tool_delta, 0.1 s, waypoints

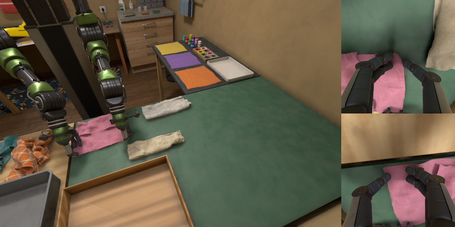R -446 583 385, -1 100 2, -32 -2 95, 31, tips 0 -24 145, 12 24 146, -12 24 146. L -232 580 457, -1 100 5, 29 5 -96, 20, tips 0 19 146, 12 -18 147, -12 -18 147. Base. Camera 600, -3 70 72, 100 4 0

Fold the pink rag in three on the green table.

R500501504500500500502t500498500i500500500m500500500 L500500502500500500501t500500500i500500500m500500500 B500500500
